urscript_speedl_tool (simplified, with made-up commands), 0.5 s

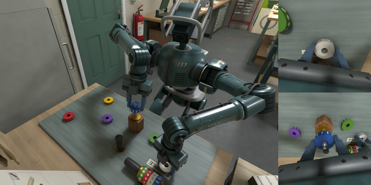R -13 446 479, -7 99 -15, 92 1 -39, 50. L 103 572 289, -1 100 0, 62 0 -79, 51. Base. Camera 1456, 0 62 79, 100 0 0

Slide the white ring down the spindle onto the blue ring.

right: speedl(in_tool([0.015, 0.000, 0.086, -0.02, 0.00, 0.00]), a=5)
right: rq_move(149)
left: speedl(in_tool([0.000, 0.000, 0.001, 0.00, 0.00, 0.00]), a=5)
left: rq_move(150)
set_base([0.000, 0.000, 0.000])
